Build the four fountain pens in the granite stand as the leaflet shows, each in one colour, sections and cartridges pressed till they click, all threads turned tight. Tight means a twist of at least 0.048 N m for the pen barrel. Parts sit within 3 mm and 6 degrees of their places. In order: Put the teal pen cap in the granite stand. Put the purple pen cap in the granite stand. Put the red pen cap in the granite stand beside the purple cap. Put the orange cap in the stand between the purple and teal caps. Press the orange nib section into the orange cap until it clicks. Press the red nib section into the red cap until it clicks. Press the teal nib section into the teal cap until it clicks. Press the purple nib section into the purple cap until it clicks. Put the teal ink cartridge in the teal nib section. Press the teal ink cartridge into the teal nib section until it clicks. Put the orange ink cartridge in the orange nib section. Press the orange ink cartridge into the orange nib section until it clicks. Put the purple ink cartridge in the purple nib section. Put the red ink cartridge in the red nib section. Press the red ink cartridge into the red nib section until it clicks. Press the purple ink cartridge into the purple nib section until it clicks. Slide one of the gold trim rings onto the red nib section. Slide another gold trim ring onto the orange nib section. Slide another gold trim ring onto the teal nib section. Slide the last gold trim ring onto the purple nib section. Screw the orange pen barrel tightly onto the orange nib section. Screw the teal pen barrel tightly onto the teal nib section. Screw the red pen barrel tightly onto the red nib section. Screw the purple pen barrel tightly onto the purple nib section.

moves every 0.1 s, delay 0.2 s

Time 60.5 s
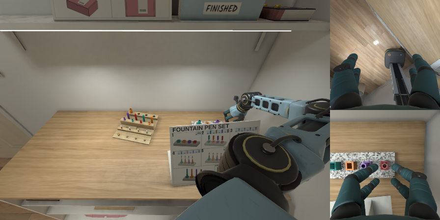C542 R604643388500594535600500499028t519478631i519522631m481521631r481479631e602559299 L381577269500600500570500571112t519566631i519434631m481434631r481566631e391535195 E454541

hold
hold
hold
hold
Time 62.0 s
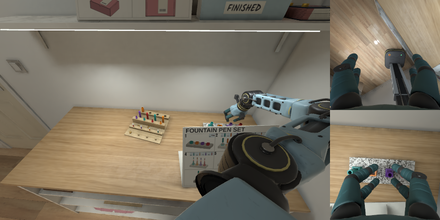C542 R603642388500594534600500500028t519478631i519522631m481521631r481479631e602559298 L380577269500600500570500571112t519566631i519434631m481434631r481566631e390535193 E454541

B512511523
B507504513
B514502520
B527505537
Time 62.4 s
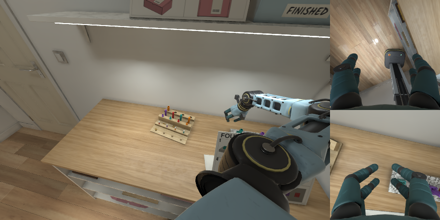C542 R606641388501594534600499499028t519478631i519522631m481521631r481479631e604559299 L382578269501600500570499571112t519566631i519434631m481434631r481566631e394535193 E454541

B538509552
B543511557
B540510553
B530507540
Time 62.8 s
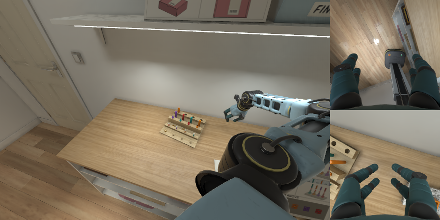C542 R603643388500594534600500500028t519478631i519522631m481521631r481479631e601559298 L380577269500600500570500571112t519566631i519434631m481434631r481566631e390535194 E454541

B515503520
hold
hold
hold
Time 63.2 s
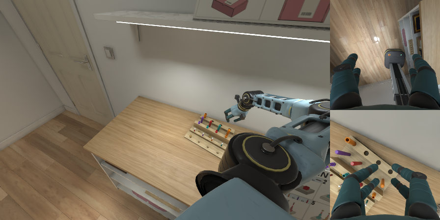C542 R606642387501594534600499499028t519478631i519522631m481521631r481479631e605559297 L383578269501600500570500571112t519566631i519434631m481434631r481566631e394535192 E454541

hold
hold
hold
hold
